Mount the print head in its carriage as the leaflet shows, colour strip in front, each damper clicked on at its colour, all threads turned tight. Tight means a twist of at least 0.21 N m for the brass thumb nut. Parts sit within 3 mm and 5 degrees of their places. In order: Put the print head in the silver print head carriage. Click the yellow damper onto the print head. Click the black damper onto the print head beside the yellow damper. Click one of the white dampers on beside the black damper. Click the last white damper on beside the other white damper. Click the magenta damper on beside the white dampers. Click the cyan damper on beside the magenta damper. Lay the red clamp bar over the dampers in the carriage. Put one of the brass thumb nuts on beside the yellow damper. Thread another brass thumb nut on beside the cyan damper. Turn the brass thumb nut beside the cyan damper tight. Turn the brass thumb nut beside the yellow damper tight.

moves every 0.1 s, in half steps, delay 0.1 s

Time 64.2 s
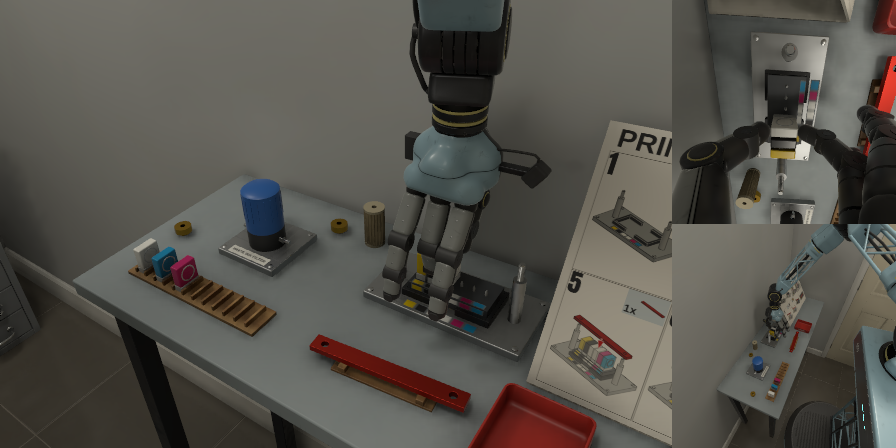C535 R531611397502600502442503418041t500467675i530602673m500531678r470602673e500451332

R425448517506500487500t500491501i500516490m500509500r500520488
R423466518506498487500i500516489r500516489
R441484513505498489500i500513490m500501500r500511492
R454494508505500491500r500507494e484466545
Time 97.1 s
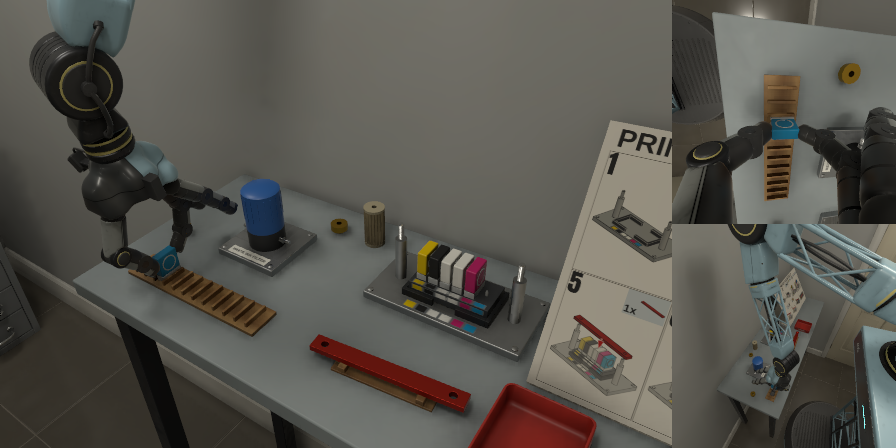C535 R433624414509599513556485581028t500475675i530606671m500526677r470613667e465447422

R501446498r500492505
R509420488502500499500
R524404480503500497500i500505497r500494503
R558416476505500495500e505402427
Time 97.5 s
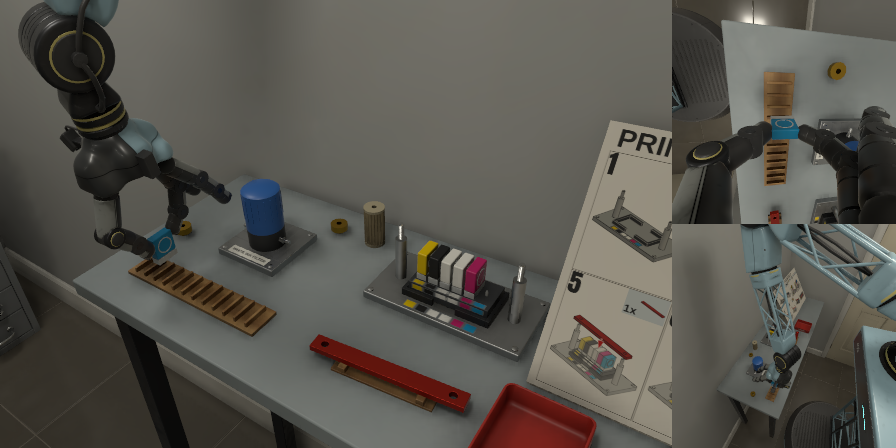C535 R434610413509599514556483581028t500475675i530602674m500526677r470604672e463429416

R589436478506500491500r500496502e521422415
R606452468505502489500r500495502
R607456458503502488500
R602460451502502486500
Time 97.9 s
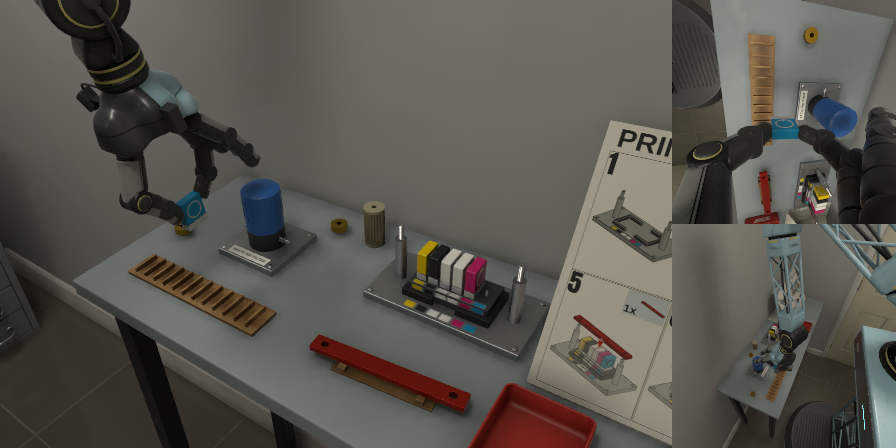C535 R453597407516597518555476580028t500475675i530607671m500526677r470598675e467415398

R600460444500502484500r500498501
R595460439499502481500
R591458438496502482500
R589456439496502484500e494460447
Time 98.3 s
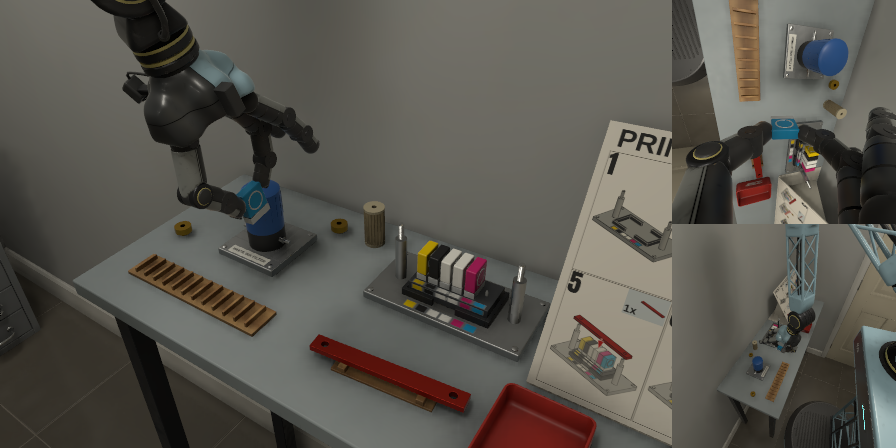C535 R477587393529594517553469579028t500475675i530607671m500526677r470595676e468406385

R591458446495504488500
R604472462
R615488481496502501500
R622502492496500507500
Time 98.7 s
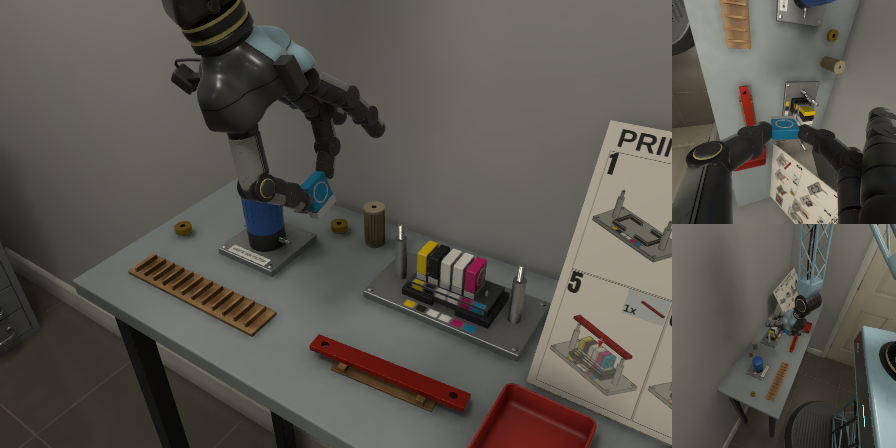C535 R496581385533593515552469579028t500475675i530607671m500526677r470595676e468401374

R623510496497500512500
R621522497498500514500
R618534501500500516500
R608552506501500519500
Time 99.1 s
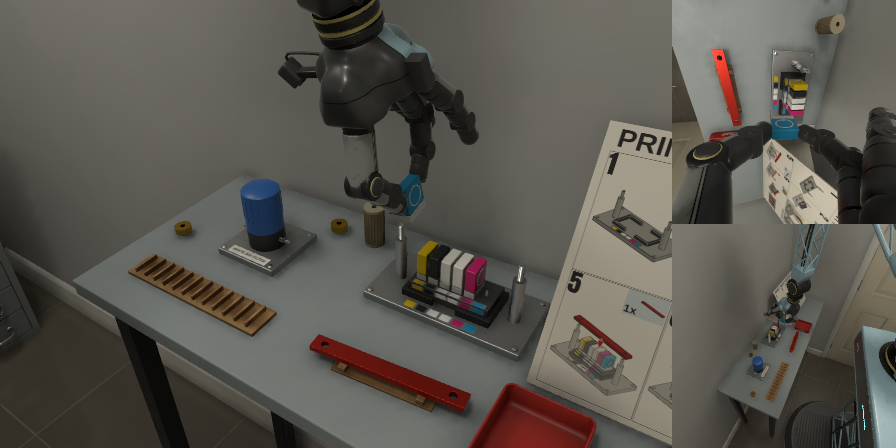C535 R522585385524596512555476580028t500475675i530607671m500526677r470595676e478408362

R597568508502500517500
R576584510502500515500
R555592513501500513500
R530582510
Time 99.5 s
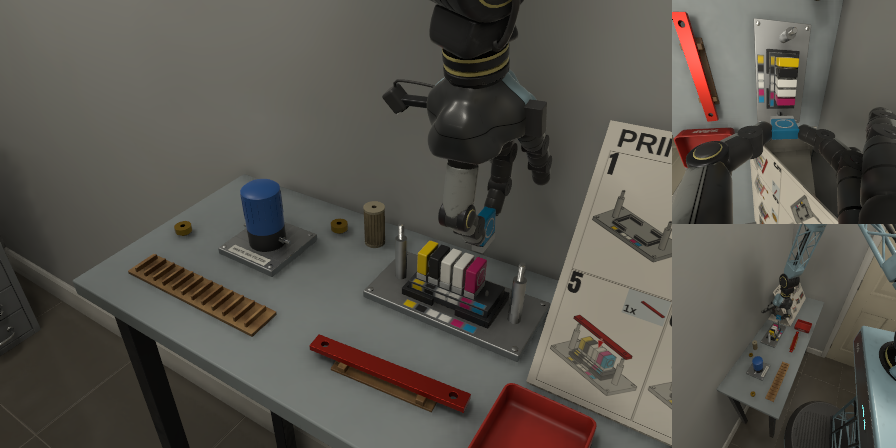C535 R541600387511599512558484580028t500475675i530607671m500526677r470595676e492430354

R512564508502500501500
R501534504
hold
hold
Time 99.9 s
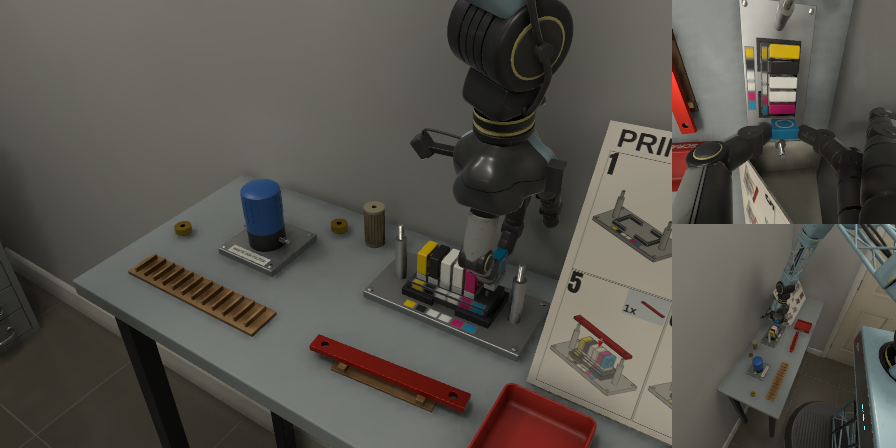C535 R544612388509599513558485580028t500475675i530607671m500526677r470595676e496438354

hold
R500500500
hold
R498502499
R496504501499498502500
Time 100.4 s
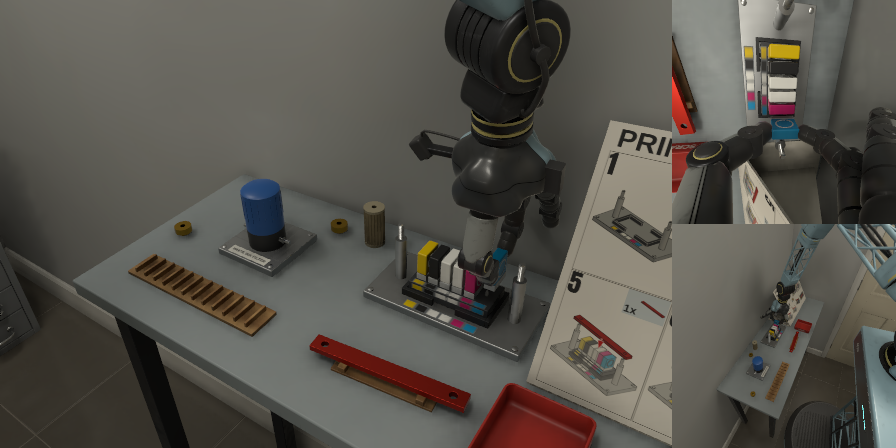C535 R544612388509599513558484580028t500475675i530607671m500526677r470595676e496438354

R495508503497498503500
R495510503
R493510504498500501500
R493508502498500501500
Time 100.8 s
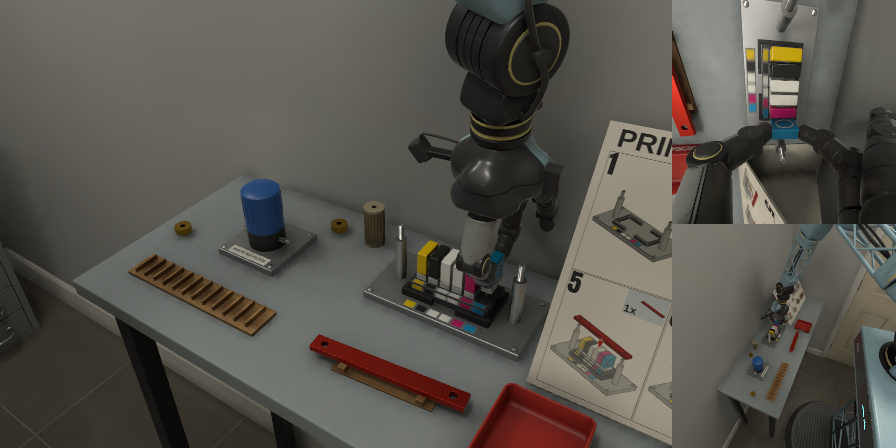C535 R543614389508599511557486581028t500475675i530607671m500526677r470595676e496440356

R496508501
R498510499
R500512500
R500512500
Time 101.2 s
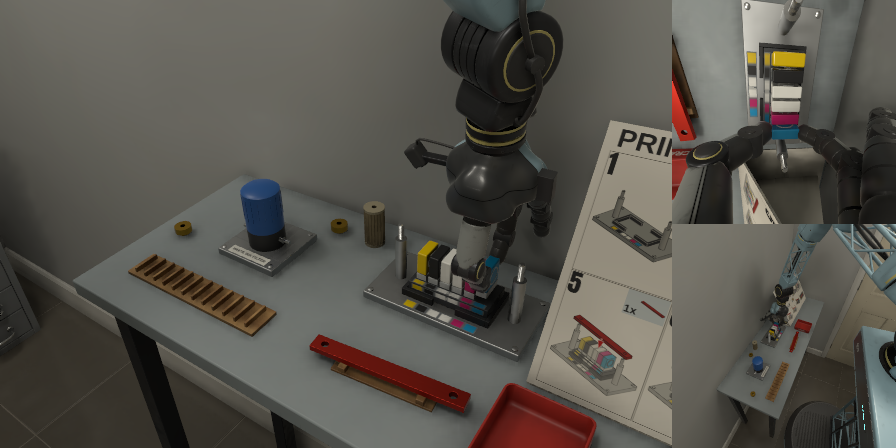C535 R542616389507599511557487581028t500475675i530607671m500526677r470595676e496442357

R500512500
R500510500
R500512500
R500518500
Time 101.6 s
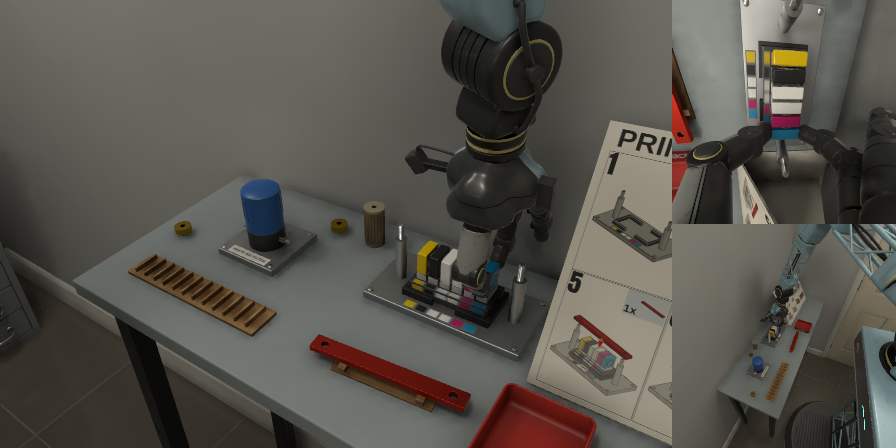C535 R542617389507599511557487581027t500475675i530607671m500526677r470595676e497443358

R498522499
R502500501
R500500500
hold
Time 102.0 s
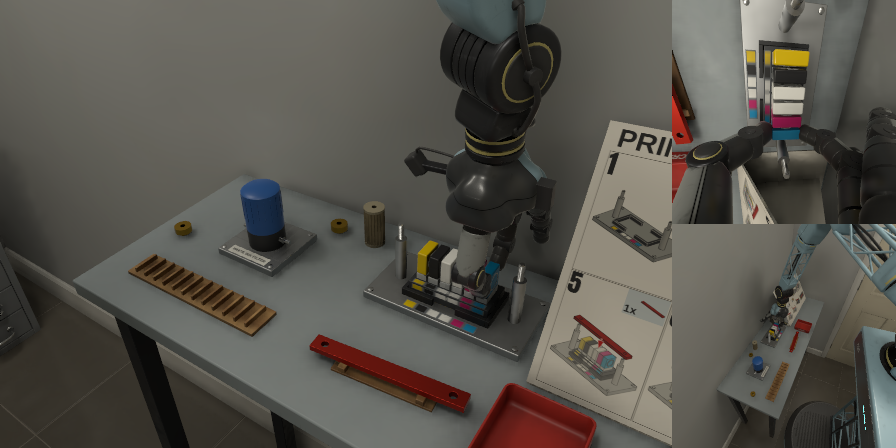C535 R542617389507599511557487581027t500475675i530607671m500526677r470595676e497443357

hold
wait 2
R500500500
hold
hold
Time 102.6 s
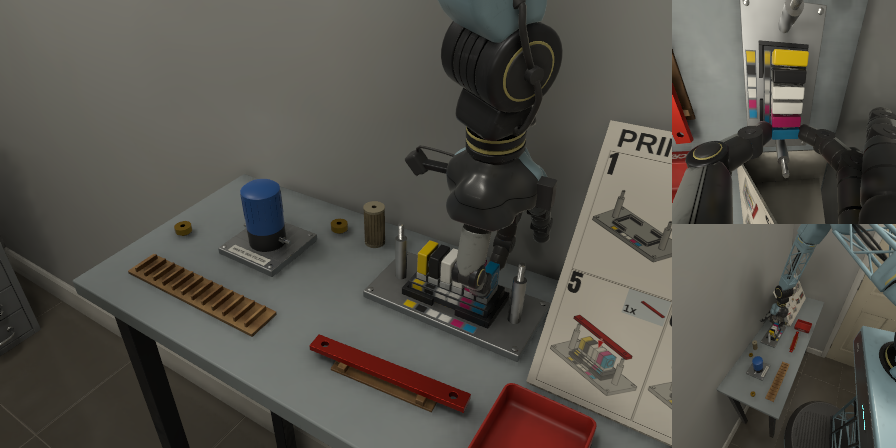C535 R542617389507599511557487581028t500475675i530607671m500526677r470595676e497443357

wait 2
R500502500t500514495m500479493
Rt500501500m500498500
Rt500499500m500500501
R499504502m500501500
Rt500499500
R500498500m500500499
R498474499t500496500m500504500
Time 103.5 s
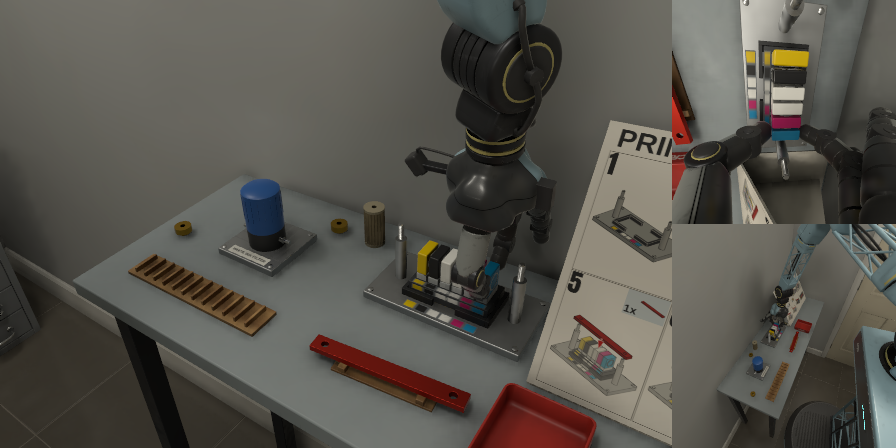C535 R542618389507599511557487581032t500473676i530607671m500528678r470595676e497443358

R493452496501500498500t500489500i500508494m500509500r500514492
R477454479498500483500t500487500i500507495m500512500r500519489
R458468464498500468500t500488500i500513490m500510500r500520488
R450482464497500466500m500505500r500517488
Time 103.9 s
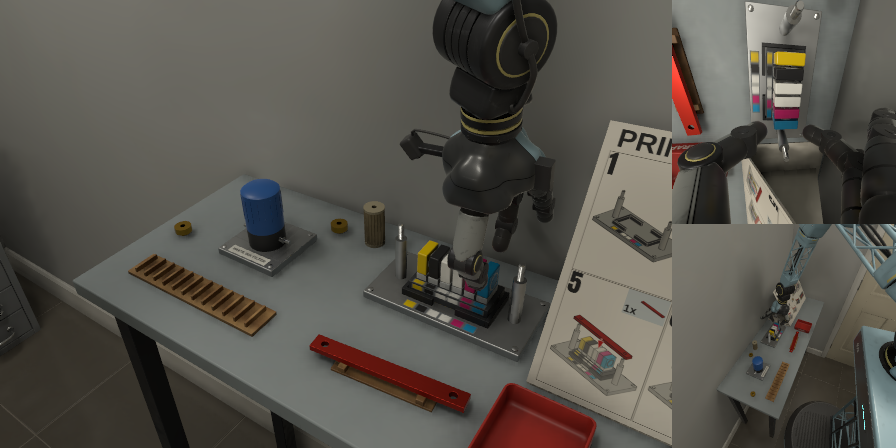C535 R539610386515598510556483581052t500463676i530612668m500538678r470609668e491432362

R456494463497500472500i500506495m500501500r500511491
R470504473496500482500i500505495r500507494
R487504486i500505496
R499502498499500498500
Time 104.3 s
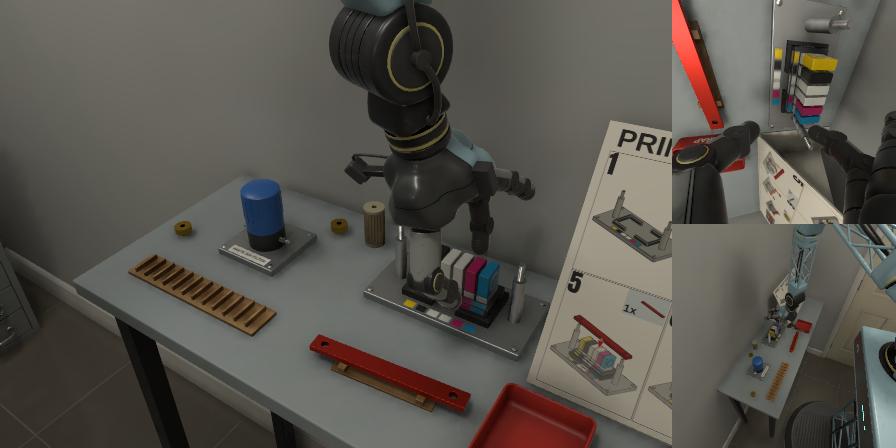C535 R532609379532594509553474581060t500458676i530622659m500541678r470624658e488429373

R500500500r500501499
hold
Rt500497501i500498501m500503501r500499501
Rt500487504i500491508m500514504r500491508
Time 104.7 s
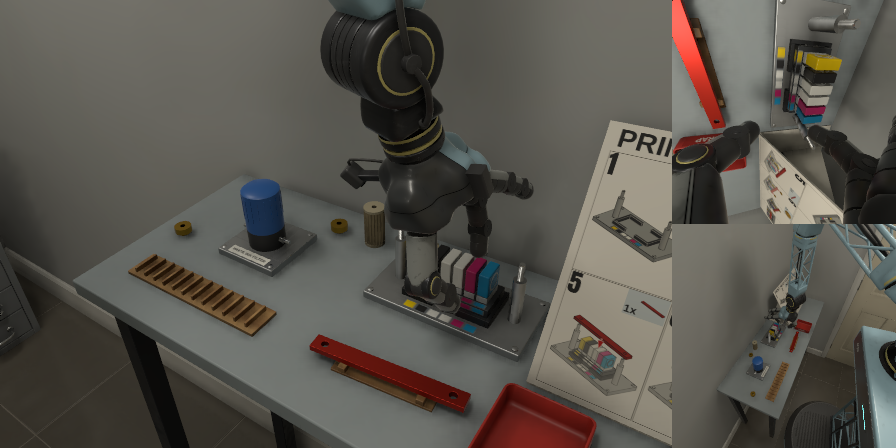C535 R532609379532594509552474581060t500457676i530625657m500541678r470624657e487430373

Rt500467504i500479514m500529503r500479515
Rt500456500i500473517m500542500r500473517
Rt500463496i500475513m500531497r500477513
Ri500485507m500517497r500485507
